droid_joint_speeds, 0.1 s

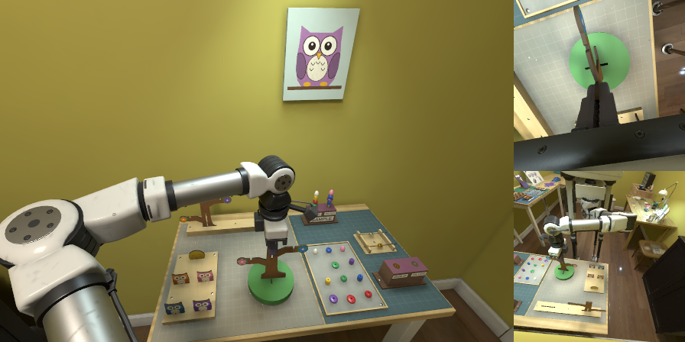R joints -35 106 83 119 72 88 20, 607 -191 149, 0 -1 -100, -97 25 0, 3. Torso joints 591. Base. Camera 256 -29 605, 82 -28 -50, -32 -95 0

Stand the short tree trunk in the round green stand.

[0.01, -0.05, 0.08, 0.02, 0.08, -0.05, -0.01, 1.00, 0.000, 0.000, 0.000, 0.00]
